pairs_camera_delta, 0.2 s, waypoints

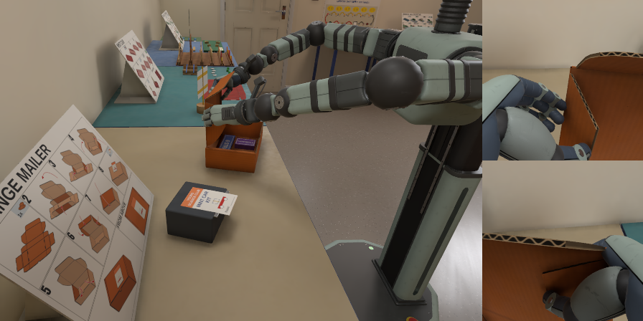R -72 -215 1061, -14 88 -46, -99 -12 7, 6, tips 12 32 102, 17 50 104, 3 51 103, -11 60 102. L -67 -128 911, -22 6 97, 97 -3 22, 38, tips 11 -18 104, 15 -74 105, 3 -63 104, -11 -64 103. Base. Camera 1318, 4 -87 -50

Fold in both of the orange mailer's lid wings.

R: position x=-6 y=+6 z=-8 rotation rx=+0.9 ry=-0.5 rz=-0.4 grip=-6 thumb thumb_x=+2 thumb_y=+10 thumb_z=-3 index index_x=+0 index_y=-7 index_z=-2 middle middle_x=+0 middle_y=-2 middle_z=-1 ring ring_x=+0 ring_y=-1 ring_z=+0 | L: position x=-4 y=-6 z=+9 rotation rx=+0.3 ry=+1.5 rz=-0.2 grip=-15 thumb thumb_x=+2 thumb_y=-11 thumb_z=-3 index index_x=+2 index_y=+17 index_z=-1 middle middle_x=+0 middle_y=-1 middle_z=+0 ring ring_x=+0 ring_y=-1 ring_z=+0 | base forward=+0 left=+0 turn_left=+0.0
